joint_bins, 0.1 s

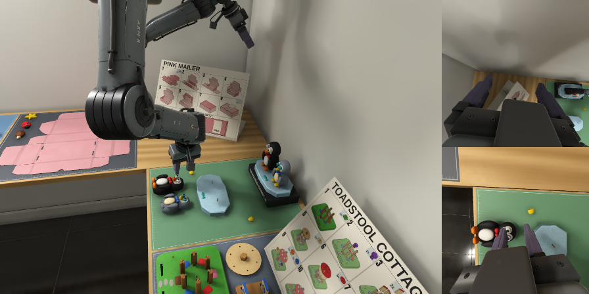R joints -9 42 -56 102 -34 -43 -14, 120 -142 853, -9 26 -96, 95 30 -1, 36. L joints -18 0 0 139 4 -87 -4, 410 252 1180, 56 0 -83, 0 -100 0, 94. Torso joints 682. Base. Camera 107 -920 1514, 15 79 -59, 99 -15 5

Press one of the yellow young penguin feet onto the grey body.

134 120 129 117 120 139 126 70 128 128 128 128 128 128 128 255 128 128 128 128
